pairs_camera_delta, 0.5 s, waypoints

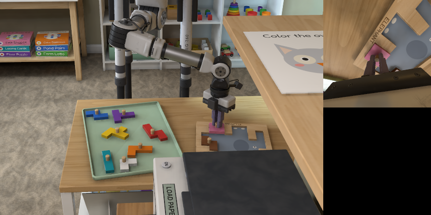R 203 57 1631, 0 87 50, 71 35 -61, 12. Base. Camera 903, 1 -87 -50

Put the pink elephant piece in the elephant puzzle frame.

position x=+0 y=+3 z=+3 grip=+10 | base forward=+0 left=+0 turn_left=+0.0
